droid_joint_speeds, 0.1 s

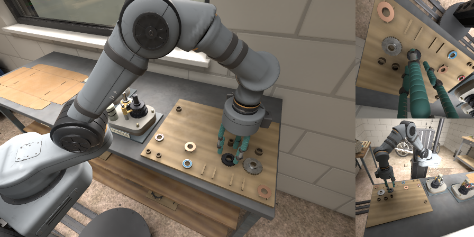R joints 40 17 36 91 -17 63 31, 394 -441 62, -1 1 -100, -96 28 1, 53. Torso joints 721. Base. Camera 26 -444 557, 63 33 -70, 43 -90 -4

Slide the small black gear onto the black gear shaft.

[-0.01, 0.04, 0.16, 0.04, 0.08, -0.23, 0.04, 0.68, -0.001, 0.000, 0.000, 0.00]
